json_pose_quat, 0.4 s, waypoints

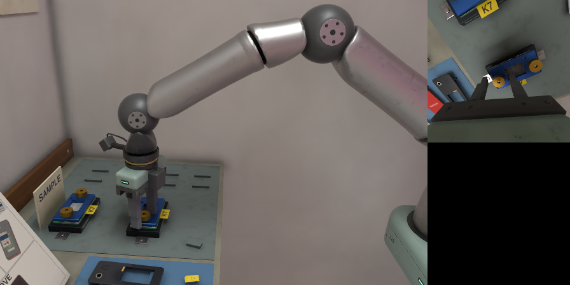R 679 5 905, 0 -1 -100, -35 -94 1, 48. Base. Camera 523 627 1337, 2 -92 -38, -100 -4 4
{"arm": {"position": [0.679, 0.005, 0.905], "rotation": [0.003, 0.984, -0.178, -0.001], "gripper": 0.048}, "base": [0.000, 0.000, 0.000]}

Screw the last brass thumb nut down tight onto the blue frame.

{"arm": {"rotation": [0.004, 0.988, -0.156, -0.001], "gripper": 0.000}}
